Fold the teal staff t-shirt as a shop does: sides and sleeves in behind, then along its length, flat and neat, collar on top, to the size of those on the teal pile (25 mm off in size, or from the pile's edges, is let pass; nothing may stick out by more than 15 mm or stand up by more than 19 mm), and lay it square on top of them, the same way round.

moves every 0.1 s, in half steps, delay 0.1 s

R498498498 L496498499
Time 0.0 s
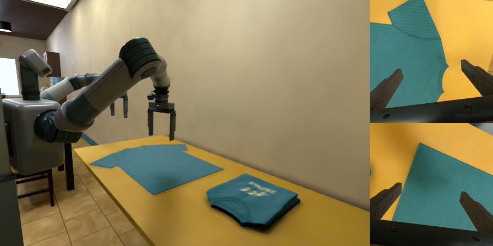C511 R475565491500600500419500559128e466481408 L393556589500600500419500559128e310501606

B502495494
B505483480
L502498498 B509467462
B512454447
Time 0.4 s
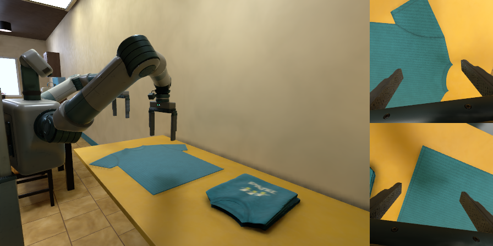C511 R481564482501600499423501563128e469481398 L404556584501600499423501563128e324501604

R511506490 B514448439
B514449440
B512458450
B508472466
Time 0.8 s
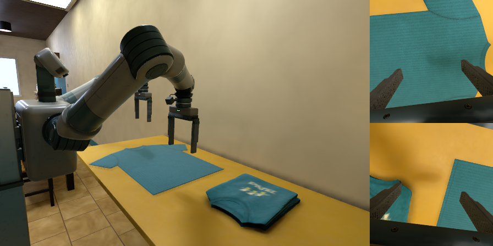C511 R505566446499600500434499575128e477482367 L446556559499600500434499575128e368500594

R485490508
hold
L493500507
hold
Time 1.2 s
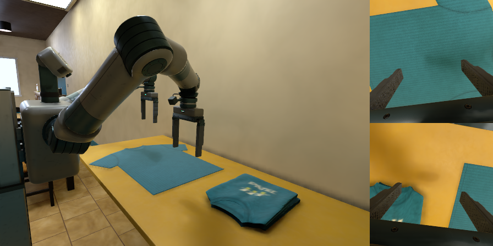C511 R504564443500600500436500577128e477481363 L448556557500600500436500577128e373501593

hold
hold
hold
hold
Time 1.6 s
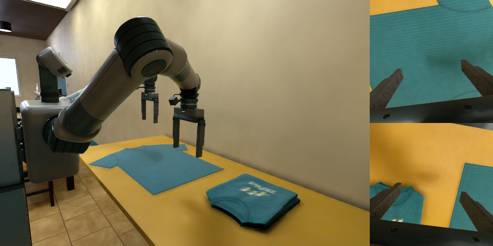C511 R506565441499600500436500577128e477482362 L450556555499600500436500577128e374501592

hold
hold
hold
hold
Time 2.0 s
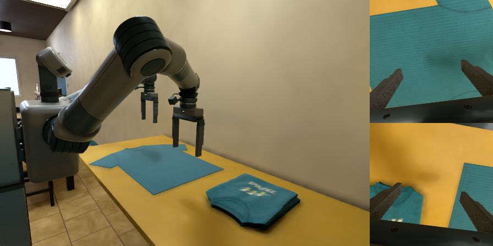C511 R505565442500600500436500577128e477481363 L450556556500600500436500577128e374501592

R496494501 L496496501
R496486501e503488506 L496488501e502492500
R496474501e503474506 L496474501e502478500
R498460500e505460505 L496460501e502464500
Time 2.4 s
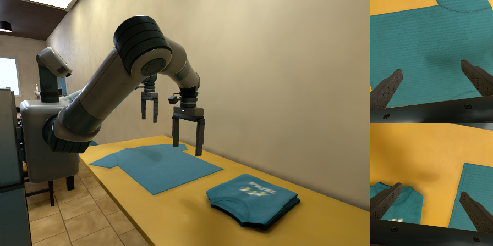C511 R505563442500600500436500577128e477480363 L450555556500600500436500577128e374499592

R498448500e503452506 L496448501e504454499
R496438501e501446504 L496438501e504448497
R496436501e501444504 L498438500e504446497
R496436501e501444504 L498438500e504446497
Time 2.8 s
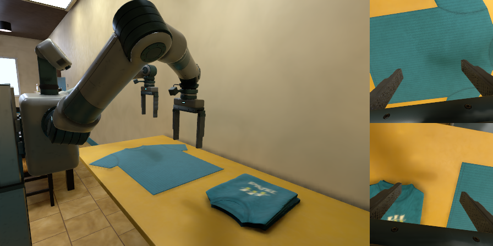C511 R505554442500600500436500577128e477471363 L450545556500600500436500577128e374490592

R498442498e503446506 L496444499e504448499
R498444500e503446506 L496444501e504450499
R498448500e503446506 L496448501e502450500
R496446501e503446506 L496446501e502450500
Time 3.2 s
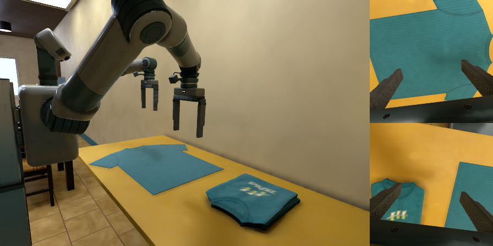C511 R505544442500600500436500577128e476462363 L450536556500600500436500577128e374481592

R496444501e503446506 L496446501e504450499
R496446499e503448506 L496446499e504450499
R496446499e503448506 L496448501e504452499
R498450500e505450505 L498450500e504452499
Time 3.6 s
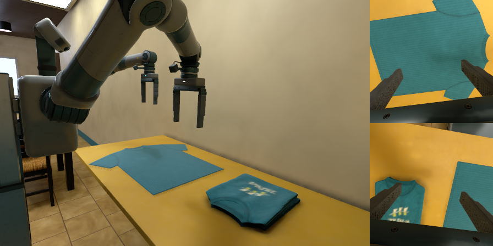C511 R505536442500600500436500577128e476453363 L449527556500600500436500577128e374472592

R498448500e505448505 L498450500e504452499
R498446500e505448505 L496446501e504450499
R496444501e503446506 L496446501e502450500
R496444501e503446506 L496446501e502450500
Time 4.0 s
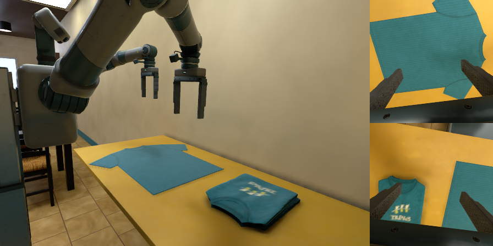C511 R506527442500600500436500577128e477444363 L450518556500600500436500577128e374463592

R496446501e503446506 L496448499e504452499
R496448501e503448506 L496448501e504452499
R496452501e505450505 L496452501e504454501
R496460501e507452505 L496460501e504458503
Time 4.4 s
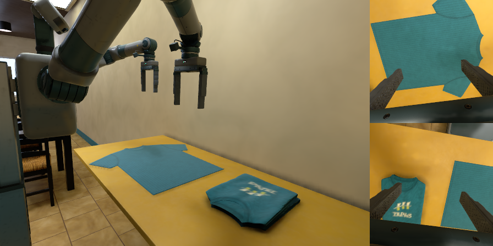C511 R505518442500600500436500577128e476436363 L450510556500600500436500577128e374455592

R496472499e507466505 L496474501e504470503
hold
L498494500
hold
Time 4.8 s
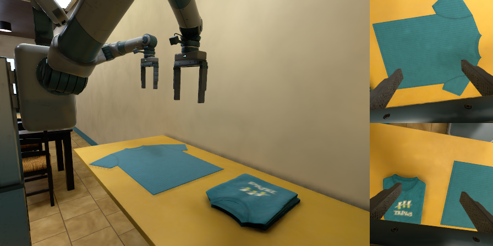C511 R505515442500600500436500577128e477431363 L449507556499600500436500577128e374451593

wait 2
R496496501
hold
R498498502 L496498501
R500500502502498498500
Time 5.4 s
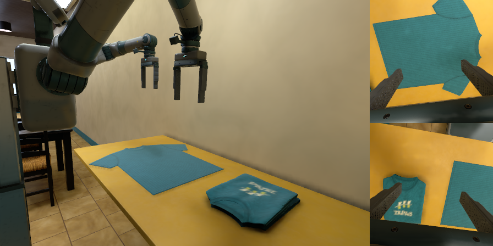C511 R505515442500600500436500577128e477431363 L450506556500600500436500577128e374451592

R506500503503496496500
R510502503507494493500
R517504504509490491500e501508490
R523506507510488487500e498510488
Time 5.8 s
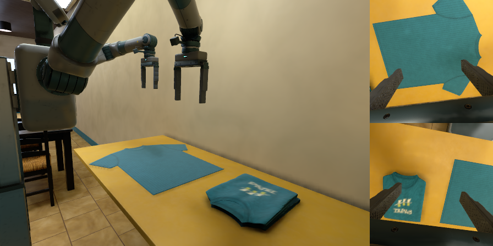C511 R507516442502600502434500575128e477433361 L450506556500600500436500577128e374451592

R530506510512484484500e498510486
R534506514515480480500e499518480
R539506517517476478500e499522474
R541506519519474473500e500528470
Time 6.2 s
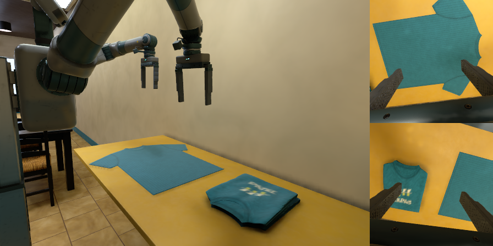C511 R513517444511599511427501568128e476436357 L450506556500600500436500577128e374451592

R544504524522472471500e500532468
R546498528524468467500e497534464
R545494532524464465500e497538464
R543490537523462461500e499542462
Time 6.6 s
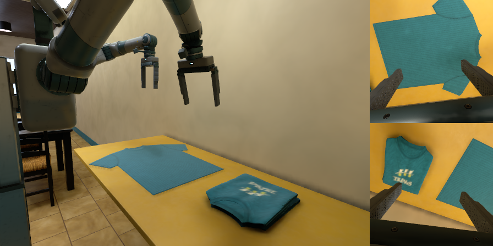C511 R521518448524594526417506555128e476441350 L450506556500600500436500577128e374451592

R540484541525462458500e499546462
R536480544526460454500e499550462
R532472544526460452500e499554462
R526468545526460450500e499558462
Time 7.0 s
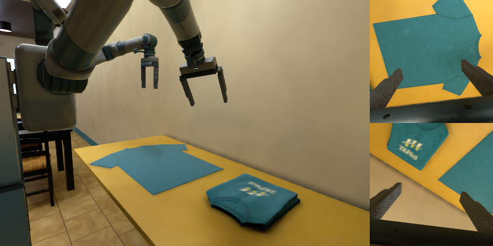C511 R528516455538581546409521537128e475450343 L450506556500600500436500577128e374451593

R520464546526460450500e501562466
R514462547526462450500e504566469
R508460545525462448500e504568471
R498460545525464448500e505568475
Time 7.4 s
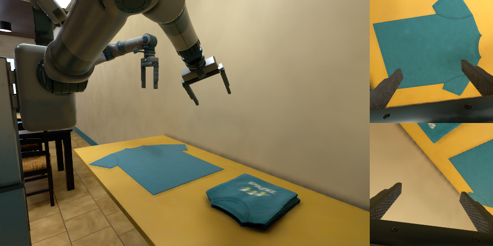C511 R533510463545560566412544520128e475460337 L450506556500600500436500577128e374451593

R489462542524464450500e507574477
R479464541524464450500e510578483
R469468540524464452500e510578485
R455474542522462453500e513578492
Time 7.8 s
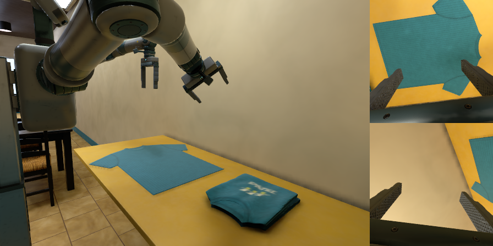C511 R531504470544536582426566510128e475472334 L450506556500600500436500577128e374451593

R441480544520460453500e516578498
R427486544518456451500e516578498
R411494544518454451500e519580506
R397504544516452451500e519574510
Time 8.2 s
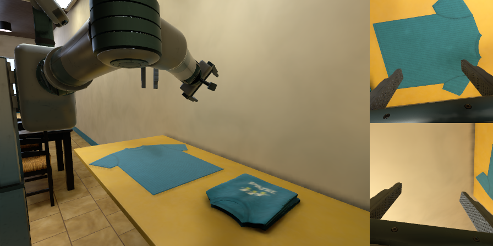C511 R522501478529516594446584503128e478485333 L450506556500600500436500577128e374451593

R383514542513448450500e524572515
R370526538511446450500e522574517
R359538531509444450500e525572523
R348550526507442449500e526570529
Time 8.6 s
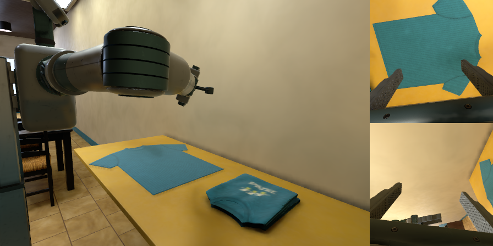C511 R503504485503503600473596497128e481497336 L450506556500600500436500577128e374451593

R345560519505440449500e529562536
R342572511503438447500
R347584504501438447500
R352594496499438448500
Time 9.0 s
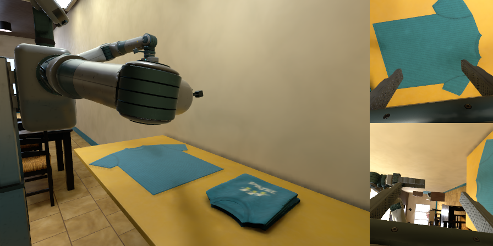C511 R478514489470504595504600497128e486507341 L450506556500600500436500577128e374451592

R363604486497438446500e533552554
R374612479495438446500e536542556
R387618471493438444500e538532559
R402622465491440445500
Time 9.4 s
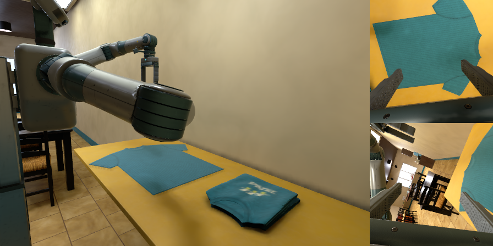C511 R455532487442520579535594503128e491515350 L450506556500600500436500577128e374451592

R420624460491442445500
R438626458491444445500e533528566
R456624457489448445500e533520564
R474620457488450443500e533512566
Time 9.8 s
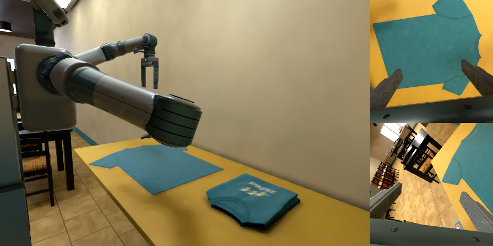C511 R441554480429544555560578515128e497520360 L450506556500600500436500577128e374450592

R492614457486452443500e533508564
R509606458489454445500e529506565
R521598463487458445500e529504563
R532588467489462447500e524502561
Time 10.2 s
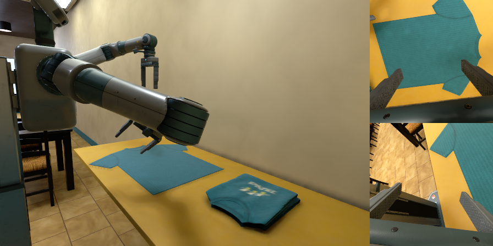C511 R441574473435569532576557530128e502521370 L450506556500600500436500577128e374450592

R540578470489464449500e524498557
R549568475489466451500e522498556
R554558481490470453500e520496556
R558548484490472455500e519494552
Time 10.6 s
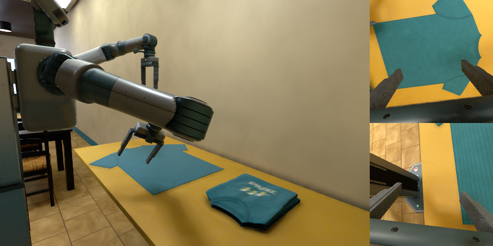C511 R448587468454587515582536544128e505520379 L450506556500600500436500577128e374450592

R559540490492476457500e517492548
R557532492492478459500e516492544
R554524495493480463500e513492541
R550516497494484467500e513490537
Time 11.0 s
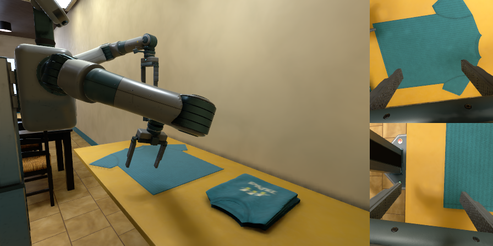C511 R458595466475597506582518555128e508519386 L450506556500600500436500577128e374451592

R546512500496486470500
R542508500497488474500
R536504501497490478500
R528502500498492482500
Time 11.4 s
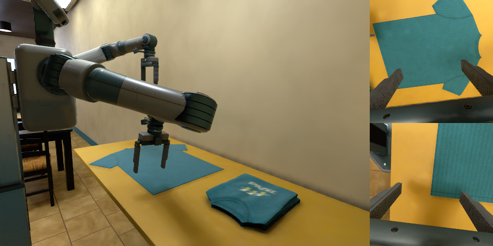C511 R467597466491600502579506561128e509518390 L450506556500600500436500577128e374451592

R522500501498494486500e504492518
R514500500499496490500
R508498501499496494500
hold
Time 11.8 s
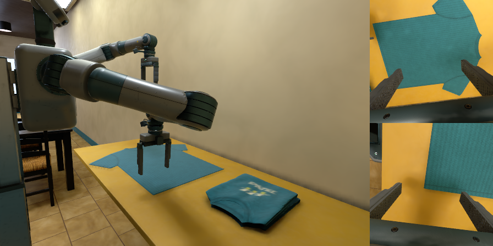C511 R471597466499600500577500564128e510517392 L450506556500600500436500577128e374450592

R498498500
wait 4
R496498501
R494498501
hold
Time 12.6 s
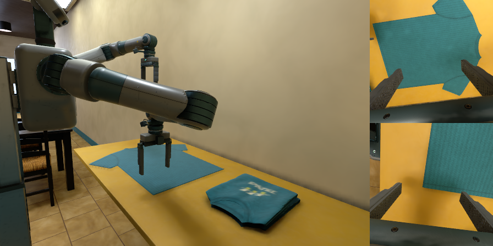C511 R471597466500600500576500565128e510517392 L450506556500600500436500577128e374450592

R496498499
hold
hold
R498500500500500498497 L484510500500494500500
R498502500500500498494 L472520504498486500496
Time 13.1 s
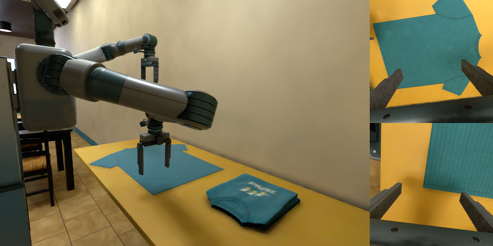C511 R471597466500600500576500565125e510517392 L449507556500600500436500577128e373451593

L460532505498478502500
R498504500500502500495 L452538506498476502500
R498504500 L448544505498474502500
R498506500500500500496 L446548505498472502494
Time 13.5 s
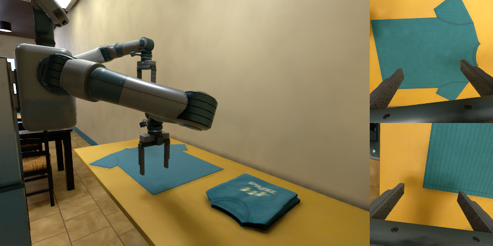C511 R471598466500600500577500564117e509518392 L442513557499600499426500567124e368453596

R498506500 L444552505497470504500
R498508500500500500494 L440556504497468504496
R498508500 L438560504497466504500e459522522
R498508500500500500495 L436564503499464504496
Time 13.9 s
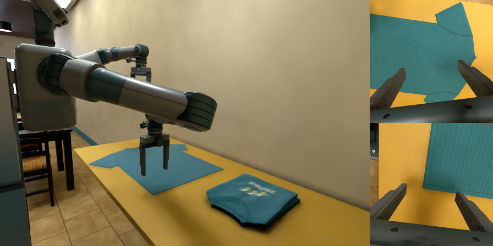C511 R471600467500600500577500564107e509519392 L433523558497600497415499552114e360457601

R498508500 L434566501499464506500
R498508498500500500494 L431570499499462506495
R500510498 L431574499499462506500
R500510500500500500494 L433578495499462504494
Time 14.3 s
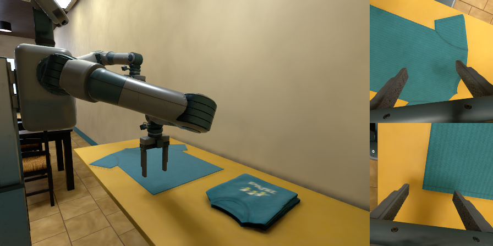C511 R471601467500600500577500564096e509519392 L422535558495600496405496532105e353462605

R500510500 L433580495499462504500e462536517
R498510500500500500494 L432580493499462504494
R498510498 L434584491501462506500
R498510498500500498494 L434584487501462506495
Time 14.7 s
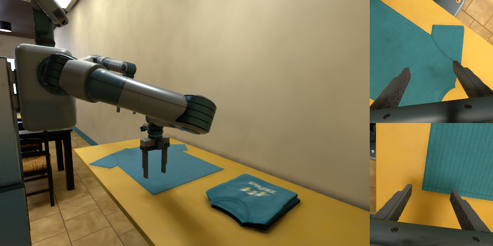C511 R471603467499600500577501564084e509521392 L411549557493600494401494510093e346468608

R500510500 L437586484501462504500
R500510500500500500494 L439586484501462504493e472544514
R500510500 L439588484503462504500
R498510498500500500495 L441586482503464504493
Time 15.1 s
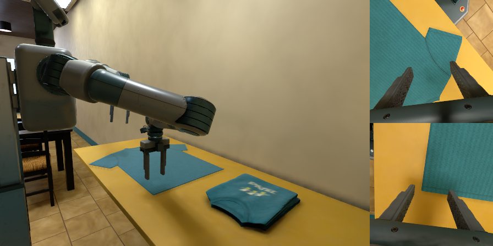C511 R471605467500600500577500564072e509522393 L401564555492599493401491487081e341476610

R498510498 L443588479503464504500
R498510498500500500494 L445588479501466504494
R500510500 L447588479502468502500
R500510500500500500496 L449584479502468502493e485560506
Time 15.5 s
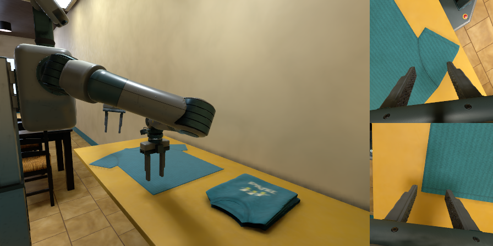C511 R471607467500600500577501564061e508523393 L391579552491599492406489467068e338486612

R500508500e500504500 L451582480502470502500e488556504
R498508498502500500495e500498502 L453580480502472502494e490556501
R500506498e500498500 L457578480502474502500
R500506498500500500497e500502502 L459574479502474502495
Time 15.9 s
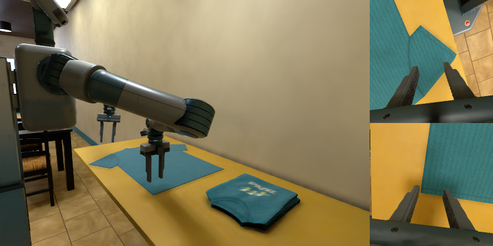C511 R471609467500600500577500564052e508523393 L383594549491599492413488451055e336496612

R500506500 L463568479502476502500
R498506500500500500497 L465564480500478502496
R498504500 L469558482500482502500
R498504500 L474550483502484502500
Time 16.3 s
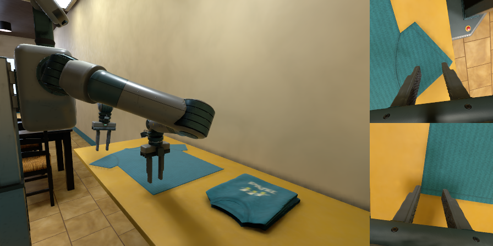C511 R471610467500600500577500564046e508524393 L378605545491599492421488440046e334506612

L482532488
L491516493502494500500
hold
hold
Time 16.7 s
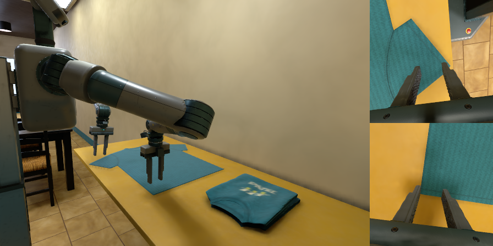C511 R471611467500600500577500564046e508524393 L376610544491599492424488436046e334510611

L498498498
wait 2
R500498498 L498498498
hold
L498496498
R500498498 L498498498
L498498498
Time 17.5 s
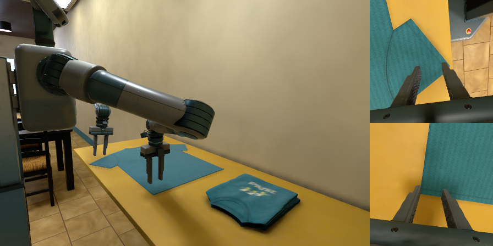C511 R471611467500600500577500564046e508524393 L375609544491599492424488436046e334510611

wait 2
R502506498 L497508496502500498500
R503514496 L495516495503502496500
R503522494 L493526493507502491500e503522496
R505526491500502500500 L493528493509502489500
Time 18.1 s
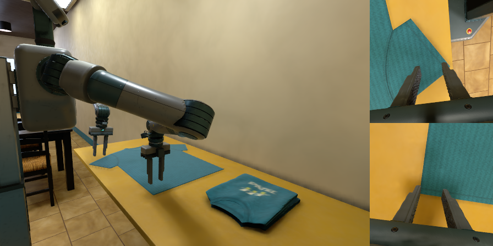C511 R472612467500600500577500564046e508525392 L375611543492599493424490436046e334513611

R505528493 L495532491509500489500
R505528493 L495532491507500491500
R503526496 L495530491505502493500
R501526496 L495528493505502493500e489538491
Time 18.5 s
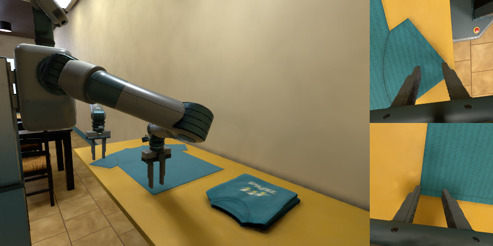C511 R473617466499600500577500564046e507527391 L374617542498600498423497436046e334518610

R502524498 L495524495e485536492
R500520498 L496522497e483532492
R498516500 L498518498e487524494
R498514500 L500516500e494514497
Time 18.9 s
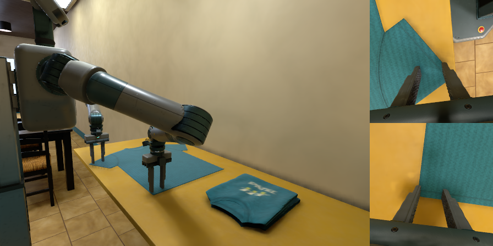C511 R473621465500600500577500564046e506529391 L373621541500600500422500437046e331524608

R498512500 L498512500
R500510498 L498508498
L498504498
hold
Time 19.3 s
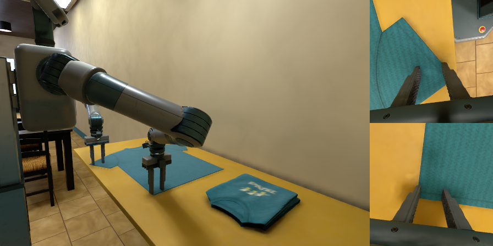C511 R473623465500600500577500564046e506529391 L374623542500600500422500437046e331525608

hold
R500504500500500500492 L500502500500500500492
R502504502500500500490 L502502502500500500490
R504504503498500500495 L504502503500500500495
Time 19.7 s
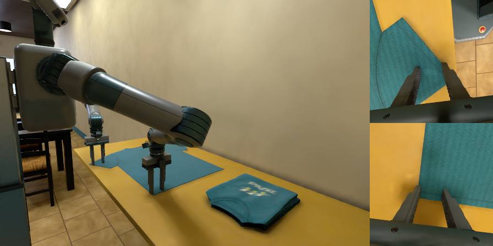C511 R473623465500600501577500564036e506530391 L374623542500600500422500437036e331525608

R505504505498500500490 L507502505500500500490
R507504505 L507502505
R507504505500500500495 L507502507500500500495
R507504505 L507502507
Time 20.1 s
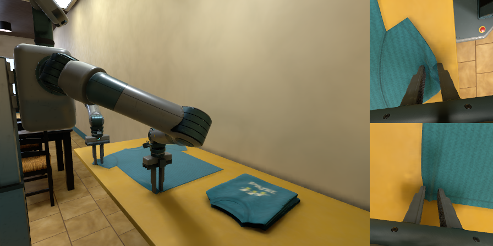C511 R474623466500600500577500564021e506530392 L375623542500600500422500437021e331524608

R507504505500502500494 L507502507502500500493
R507504505 L507502507
R506504503500500500495 L507502505502500500495
R506504503 L509502505
